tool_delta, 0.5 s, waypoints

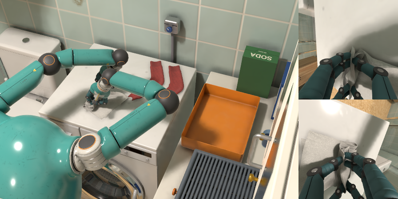R -297 1287 1222, -45 86 25, -85 -50 17, 0, tips 0 -20 143, 12 -3 143, -12 -4 144. L -267 1283 1322, -47 86 17, 83 50 -23, 0, tips 0 17 143, 12 -1 145, -12 3 145. Base. Camera 2181, -2 72 69, 100 3 0

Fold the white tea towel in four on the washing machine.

R499505498503500501500t500525488i500484490m500482488 L501496497497500500500t500476487i500520488m500521487 B500500500
